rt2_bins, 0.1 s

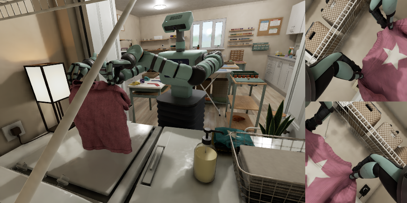R 721 -128 352, 66 23 -72, 68 24 69, 0, tips 13 33 106, 18 43 106, 2 40 105. L 666 27 351, 58 21 -79, -80 -1 -59, 0, tips 13 -31 106, 19 -42 105, 3 -38 105. Base. Camera 1015 464 470, -76 -55 -35, -57 82 -6

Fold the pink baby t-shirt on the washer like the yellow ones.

0 129 128 128 127 127 129 255 128 128 128 128 128 128 128 128 128 129 128 128 129 128 126 255 128 128 128 128 128 128 128 128 128 128 128 128
